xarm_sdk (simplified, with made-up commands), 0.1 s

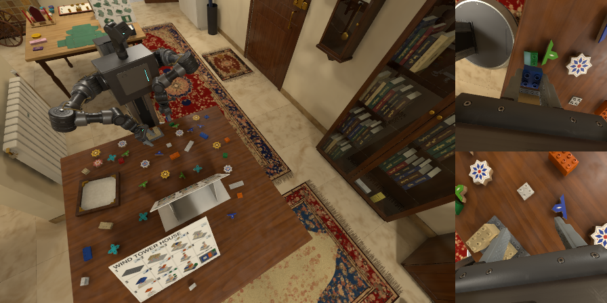R 467 -147 83, 28 38 -88, 80 -60 0, 80. L 370 47 89, -1 1 -100, 99 -12 -1, 30. Base. Camera 1374 -334 1156, -38 40 -83, 67 74 5
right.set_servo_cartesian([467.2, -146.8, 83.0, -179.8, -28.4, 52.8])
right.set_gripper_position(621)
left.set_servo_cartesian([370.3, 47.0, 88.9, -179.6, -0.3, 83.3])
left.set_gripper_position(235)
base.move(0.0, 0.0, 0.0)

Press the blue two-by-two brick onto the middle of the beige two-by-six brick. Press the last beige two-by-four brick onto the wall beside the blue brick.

right.set_servo_cartesian([516.2, -183.7, 80.6, -179.8, -28.4, 36.8])
left.set_servo_cartesian([375.4, -6.3, 90.3, -179.8, -0.1, 83.3])
left.set_gripper_position(0)
base.move(-0.1, 0.0, 0.0)
